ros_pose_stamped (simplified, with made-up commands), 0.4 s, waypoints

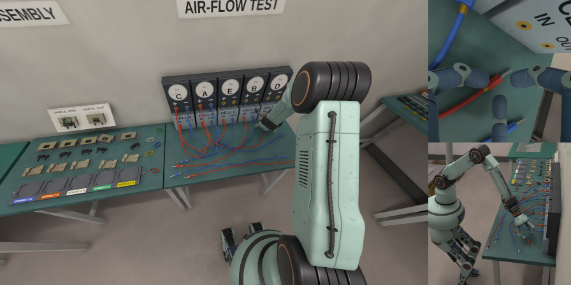R 595 -228 48, 57 -36 -74, -12 -93 36, 26, tips 0 -21 133, 18 11 132, -18 11 133. Base. Head -10 54. Camera 46 197 693, 58 -10 -81, -17 -98 0
pose: {position: {x: 0.5952, y: -0.2277, z: 0.0479}, orientation: {x: 0.933, y: -0.004, z: 0.305, w: 0.192}}
gripper: {position: 0.0263}
thumb: {thumb_x: 0.0000, thumb_y: -0.0212, thumb_z: 0.1327}
index: {index_x: 0.0182, index_y: 0.0106, index_z: 0.1322}
middle: {middle_x: -0.0183, middle_y: 0.0107, middle_z: 0.1329}
base: {forward: 0.0000, left: 0.0000, turn_left: 0.000}
head: {pan: -0.175, tilt: 0.943}

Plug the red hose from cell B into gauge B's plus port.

pose: {position: {x: 0.5959, y: -0.2283, z: 0.0469}, orientation: {x: 0.940, y: -0.100, z: 0.264, w: 0.191}}
gripper: {position: 0.0265}
index: {index_x: 0.0179, index_y: 0.0105, index_z: 0.1322}
middle: {middle_x: -0.0182, middle_y: 0.0105, middle_z: 0.1329}
base: {forward: 0.0001, left: 0.0000, turn_left: 0.000}
head: {pan: -0.177, tilt: 0.940}
